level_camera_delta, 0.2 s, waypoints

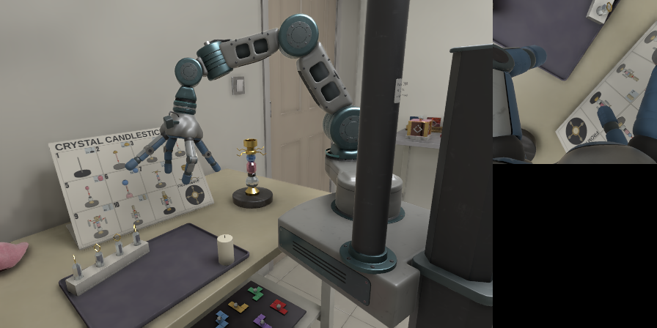R -197 233 754, -19 97 -14, -60 0 80, 94, tips 0 -56 158, 124 0 138, 0 58 158, -124 0 138. Base. Camera 421, -1 28 96, 100 4 0

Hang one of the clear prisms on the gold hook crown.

R465520461496488504479t500512500i500500500m500488500r500500499 B500500500
